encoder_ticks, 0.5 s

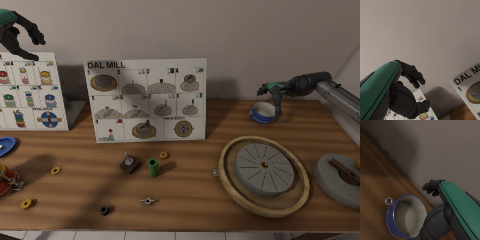R joints 57 47 -52 65 61 -46 -1, 655 -364 75, 8 -5 -100, 98 20 7, 96, tips 15 -20 118, 21 114 120, 4 115 121, -12 115 117, -28 112 97. L joints 26 50 9 116 44 -68 15, 556 375 351, 52 0 -85, -85 0 -52, 32, tips 15 -23 124, 24 -70 125, 6 -70 125, -10 -40 66, -21 -39 60. Torso joints 304. Base. Head 0 42. Camera 112 0 541, 70 0 -72, 0 -100 0
2693,2584,1457,2785,2745,1522,2032,96,15,-20,118,21,114,120,4,115,121,-12,115,117,-28,112,97,2339,2617,2155,3364,2547,1278,2217,32,15,-23,124,24,-70,125,6,-70,125,-10,-40,66,-21,-39,60,304,0,0,2048,2048,2527

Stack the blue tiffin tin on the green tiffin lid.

2705,2520,1442,2688,2743,1512,1993,96,15,-20,118,22,113,119,4,114,121,-12,115,117,-28,112,97,2339,2617,2154,3363,2547,1278,2216,32,15,-23,124,24,-70,125,6,-71,125,-10,-40,66,-21,-39,60,304,0,0,2048,2048,2527
